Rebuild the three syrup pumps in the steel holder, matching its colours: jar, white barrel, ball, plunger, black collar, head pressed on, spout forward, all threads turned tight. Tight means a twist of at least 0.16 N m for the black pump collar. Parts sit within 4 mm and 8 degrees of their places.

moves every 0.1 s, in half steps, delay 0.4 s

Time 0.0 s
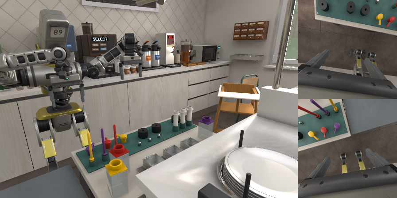C517 R409561448500600500417500445110e337517444 L473548522500600500417500445110e459502592

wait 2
R500502500e498498499 L500502500e502496501
Re500494497 Le503492502
Re498490496 Le506488502
Re498486496 Le506486502
Re498484493 Le508482503
Re498482493 Le508478503
Re498480493 Le508476503
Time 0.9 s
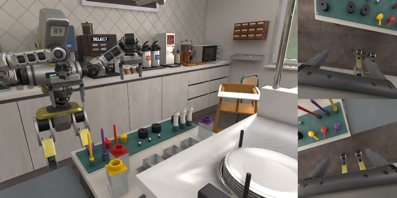C517 R409561448500600500417500445110e337516443 L473548522500600500417500445110e459501592

Re499478494 L500502500e508476503
Re499478494 Le509474502
Re499478494 Le509472502
Re499478494 Le507472501
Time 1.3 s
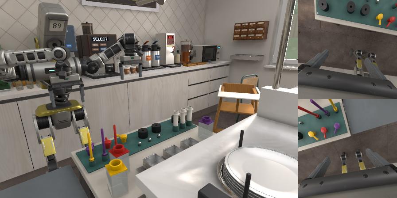C517 R409561448500600500417500445110e337512442 L473548522500600500417500445110e461496593

Re501478496 Le507474501
Re500480497 L500500500e506476499
Re500482497 Le506478499
Re500486497 Le506480499
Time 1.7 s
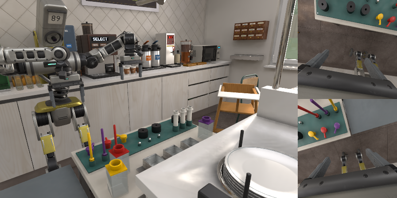C517 R409561448500600500417500445110e337507441 L473548522500600500417500445110e463490593

R500498500e501488498 L500498500e503484500
Re500490500 Le503488500
hold
hold
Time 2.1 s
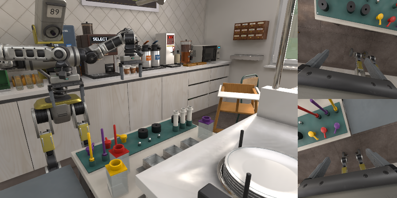C517 R409562448500600500417500445110e337503440 L473548522500600500417500445110e464485593

hold
hold
hold
B500500506
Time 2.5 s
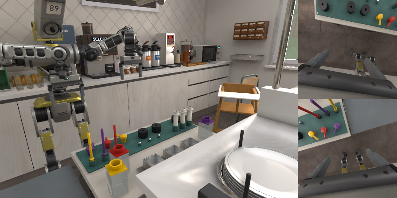C517 R409562448500600500417500445110e337502440 L473548522500600500417500445110e464484593

B500500517
B500500529
L500500503 B500500540
R502500501 B500500550
L500500503 B500500559
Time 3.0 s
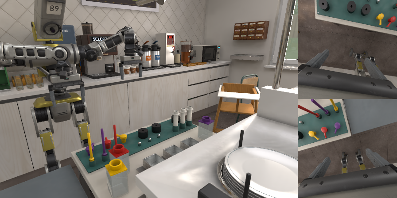C517 R411561449500600500418500443110e339502440 L473548524500600500418500443110e463484595

B500500566
R500500503 B500500572
B500500576
B500500578
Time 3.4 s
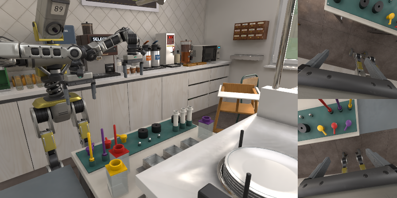C517 R425561460500600500427500432110e355502440 L475548543500600500427500432110e455484612

B500500578
B500500576
B500500572
B500500567
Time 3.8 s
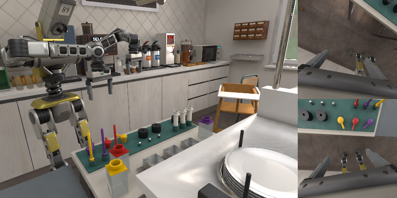C517 R442561480500600500444500417110e380502445 L473548572500600500444500417110e438484635

B500500561
B500500552
B500500542
B500500531
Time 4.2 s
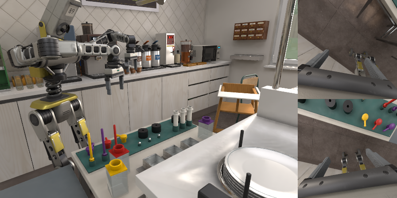C517 R455561502500600500464500407110e401502454 L465548600500600500464500407110e417484653

R500500497 L501500498 B500500519
B501500508
R501500496 L501500496 B505500501
B514500499
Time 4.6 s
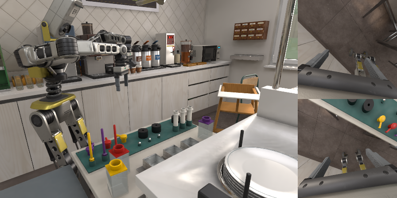C517 R460561518500600500477500403110e413502462 L457548616500600500477500403110e402484661

L503500500 B526500500
B536500500
B545500500
B553500500
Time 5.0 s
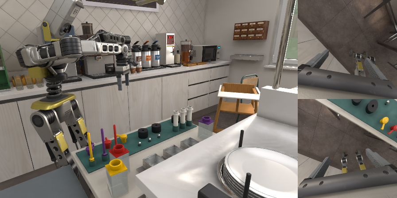C517 R463561518501600500478500403110e417502462 L458548615500600500478500403110e404484661

B559500501
B563500500
B566500500
B568500500
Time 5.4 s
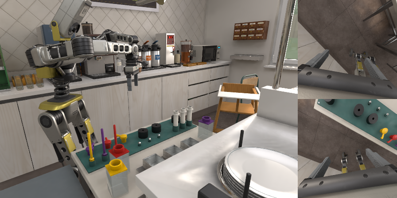C517 R481561513500600500478500403110e435502458 L477548611500600500478500403110e422484657

B567500500
B564500500
B560500500
B555500500
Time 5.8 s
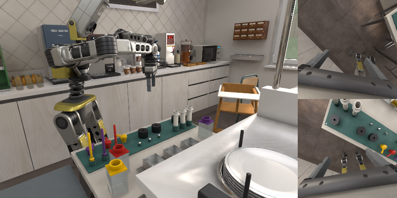C517 R513561506500600500478500403110e463502452 L508548604500600500478500403110e449484650

B549500500
B540500500
B530500500
B520500500
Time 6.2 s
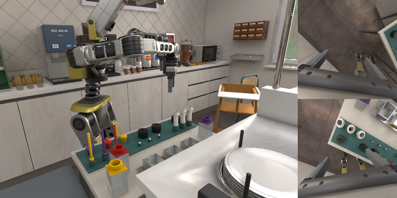C517 R535562501500600500478500403110e489502446 L531548599500600500478500403110e475484644

B510500500
B503500496
B501500487
B503500475
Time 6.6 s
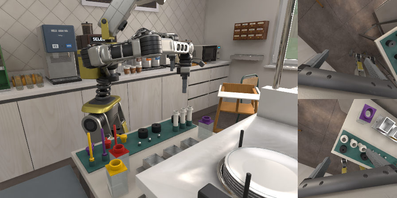C517 R549562498500600500478500403110e502502443 L545548596500600500478500403110e489484641

L502500497 B506500463
B509500451
R500500497 B510500442
L500500497 B511499434
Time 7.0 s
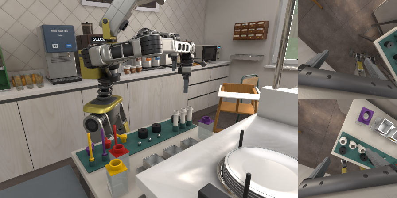C517 R548561494500600500474500403110e500502440 L548548592500600500474500403110e494484639

B511499429
B512499425
B512499423
B512499422
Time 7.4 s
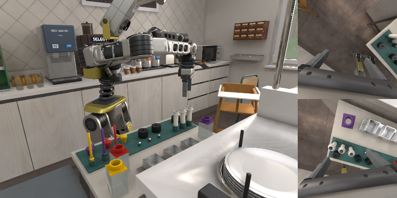C517 R545561474500600500458500409110e488502429 L561548570500600500458500409110e516483626

R498500499 B512499424
B511499429
B510500435
B509500442
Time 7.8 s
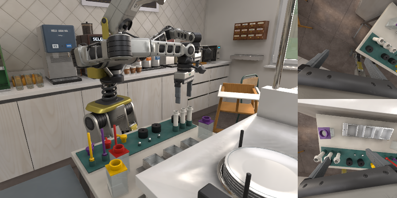C517 R532561445500600500436500423110e469502418 L573548534500600500436500423110e541483603

B507500451
R502500501 B506499462
L500500503 B504500474
B502500487
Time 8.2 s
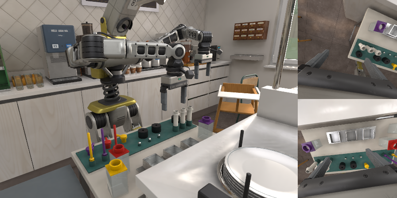C517 R519561427500600500423500437110e450502412 L576548507500600500423500436110e559483579

R503500502 L502500504
hold
hold
hold
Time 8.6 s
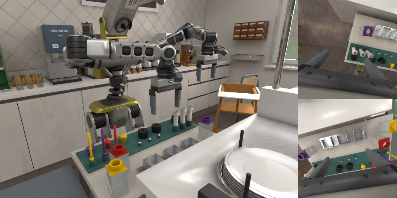C517 R514561421500600500419500442110e442502410 L575548497500600500419500442110e564483568

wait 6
L502500501
L505500504500498500500
L508500509499494502500
L510500513497490500500
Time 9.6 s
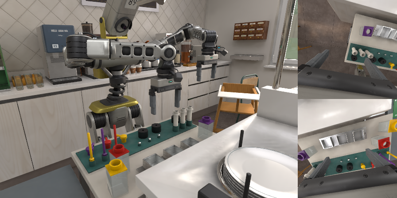C517 R514561421500600500419500442110e443502410 L575548497500600500419500442110e564484568

L515502517497488500500e495510519
L518504519496488502500e494512524
L520506523495486504500e495520526
L519510525495482504500e495528529
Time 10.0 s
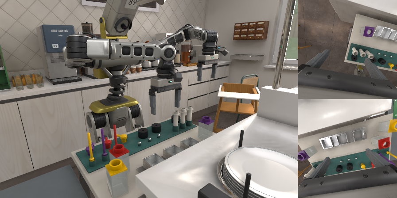C517 R514561421500600500419500442110e443502410 L577548499500600499421499438110e564486570

L519514525494482505500e496534528
L517518521495482506500e499538524
L514522518494482508500e498542526
L509526515493482509500e498548522
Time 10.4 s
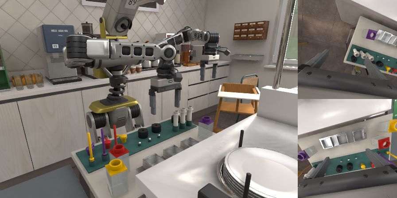C517 R514561421500600500419500442110e443502410 L581550505497600494430494429110e563490576

L507530508494484511500e503552512
L501534498494486511500e506560505
L496536489493490512500e508558499
L489536479495492514500
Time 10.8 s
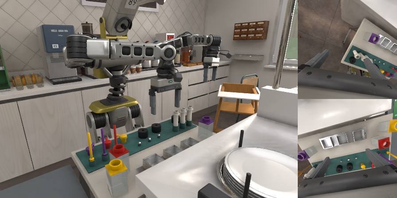C517 R514561421500600500419500442110e443502410 L584555508492599489441486421110e562499581

L485536471496496512500e515558481
L482534461497500510500e515552474
L480528451498502509500e519544459
L476524443499504507500e519540456
